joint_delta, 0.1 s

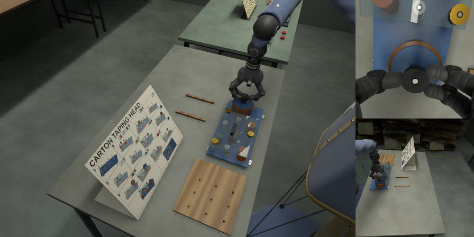R joints 116 41 -118 137 -69 6 167, 530 -181 105, -1 0 -100, 97 25 -1, 29, tips 0 -28 159, 15 24 160, -15 24 160. Torso joints 646. Base. Camera 284 740 903, 39 -57 -73, -82 -57 0

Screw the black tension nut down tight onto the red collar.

R500500500499500500497486t500506498i500494498m500495498 B500500500
